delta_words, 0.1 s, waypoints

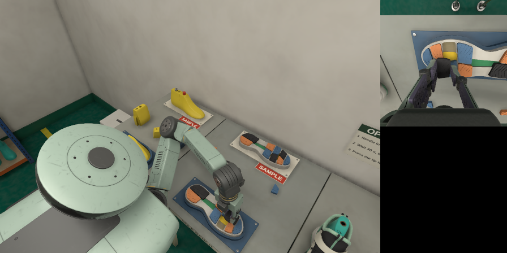R 122 830 397, 12 99 1, -75 8 66, 28. Base. Camera 916, -2 69 73, 100 3 0

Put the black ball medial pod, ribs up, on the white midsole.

R left 25 down 15 near 13 tipnear 1 ccw 10 tipleft 7 close 9 B500500500
